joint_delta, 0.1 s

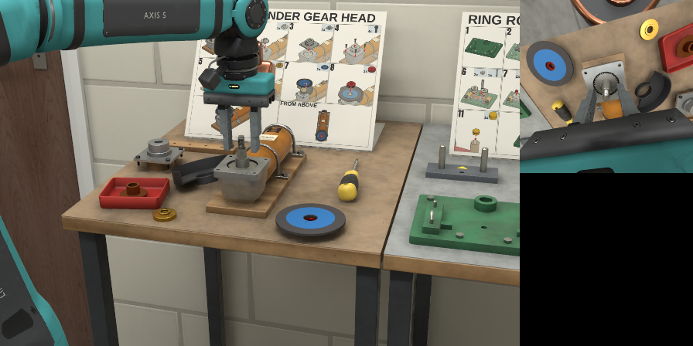R joints 39 -19 116 0 82 -24, 372 -255 116, 0 0 -100, 26 97 0, 38. Camera -780 -347 532, 92 5 -38, 4 -100 -3

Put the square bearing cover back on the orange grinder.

R470503451500547530520
